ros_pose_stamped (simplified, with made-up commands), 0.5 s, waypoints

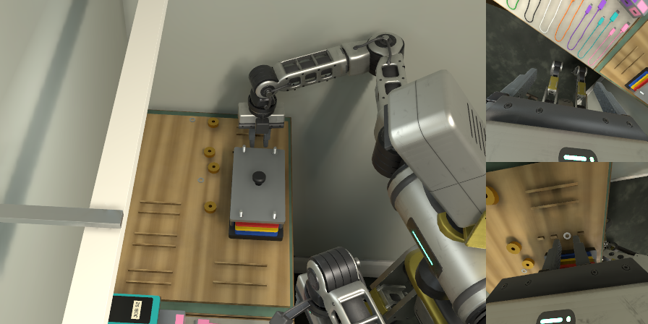R 222 -538 876, 0 0 -100, -97 26 0, 24. L 347 75 1076, 0 0 -100, 0 -100 0, 110. Base. Camera 655 486 2103, -23 -60 -76, -95 31 4
right_pose: {position: {x: 0.2224, y: -0.5377, z: 0.8764}, orientation: {x: 0.608, y: -0.794, z: 0.000, w: 0.002}}
right_gripper: {position: 0.0236}
left_pose: {position: {x: 0.3466, y: 0.0746, z: 1.0758}, orientation: {x: 1.000, y: 0.000, z: 0.000, w: 0.000}}
left_gripper: {position: 0.1100}
base: {forward: 0.0000, left: 0.0000, turn_left: 0.000}

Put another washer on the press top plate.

right_pose: {position: {x: 0.2207, y: -0.5409, z: 0.8571}, orientation: {x: 0.537, y: -0.844, z: 0.000, w: 0.001}}
right_gripper: {position: 0.0197}
